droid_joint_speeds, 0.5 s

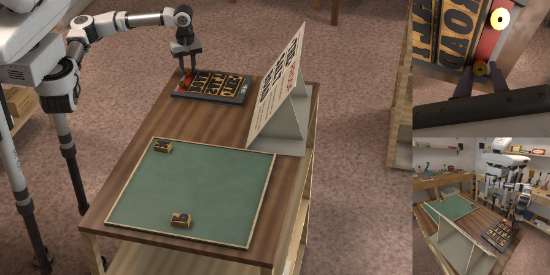R joints -107 97 85 94 83 94 69, 516 463 49, 1 1 -100, -84 -54 -1, 31. Torso joints 612. Base. Camera 1181 -1363 1226, -25 75 -61, 96 28 -5

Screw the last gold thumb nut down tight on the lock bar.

[0.00, 0.05, 0.05, 0.00, -0.05, -0.05, -2.10, 0.72, 0.001, 0.000, 0.000, 0.000]
